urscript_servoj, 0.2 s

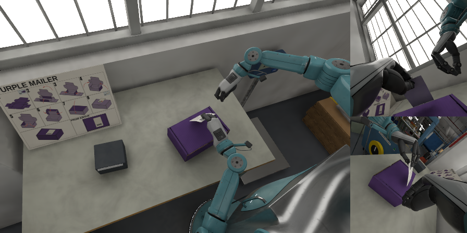R joints 81 37 -87 71 118 -62 -68, 531 -161 149, 0 4 -100, 0 100 4, 0, tips 15 40 124, 21 50 125, 4 49 124. L joints 12 5 -55 106 108 55 -92, 473 -26 174, 79 -22 -57, -60 -19 -77, 0, tips 14 -43 123, 21 -51 126, 3 -54 125. Torso joints 351. Base. Camera 196 343 881, 42 -31 -85, -53 -85 5
servoj([1.4175, 0.6541, -1.5207, 1.2359, 2.0531, -1.0848, -1.1955]) # right
rq_move(255) # right
set_thumb([0.015, 0.040, 0.124]) # right
set_index([0.021, 0.050, 0.125]) # right
set_middle([0.004, 0.049, 0.124]) # right
servoj([0.2076, 0.0808, -0.9656, 1.8464, 1.8929, 0.9622, -1.6036]) # left
rq_move(255) # left
set_thumb([0.014, -0.043, 0.123]) # left
set_index([0.021, -0.051, 0.126]) # left
set_middle([0.003, -0.054, 0.125]) # left
set_torso([0.351])
set_base([0.000, 0.000, 0.0000])

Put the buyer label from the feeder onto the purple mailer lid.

servoj([1.4176, 0.6553, -1.5207, 1.2383, 2.0528, -1.0841, -1.1947]) # right
set_thumb([0.015, 0.044, 0.123]) # right
set_index([0.021, 0.048, 0.124]) # right
servoj([0.1952, 0.0933, -0.9762, 1.7942, 1.8382, 0.9444, -1.5184]) # left
set_thumb([0.020, -0.069, 0.110]) # left
set_index([0.019, -0.025, 0.112]) # left
set_middle([0.004, -0.044, 0.119]) # left
set_base([0.000, 0.000, 0.0001])
